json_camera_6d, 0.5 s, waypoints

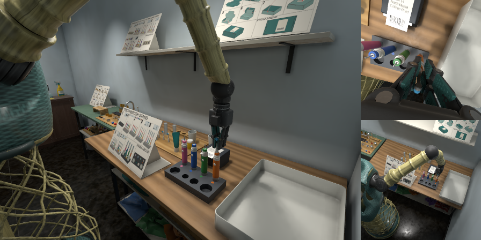R 163 97 709, 2 94 33, 73 21 -65, 11. Base. Camera 1335, -2 -95 -32
{"arm": {"position": [0.163, 0.097, 0.709], "rotation": [0.682, -0.254, 0.686, 0.731, 0.206, -0.651], "gripper": 0.011}, "base": [0.000, 0.000, 0.000]}

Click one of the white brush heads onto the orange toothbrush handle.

{"arm": {"position": [0.163, 0.103, 0.711], "rotation": [0.682, -0.253, 0.686, 0.731, 0.207, -0.650], "gripper": 0.026}, "base": [0.000, 0.000, 0.000]}
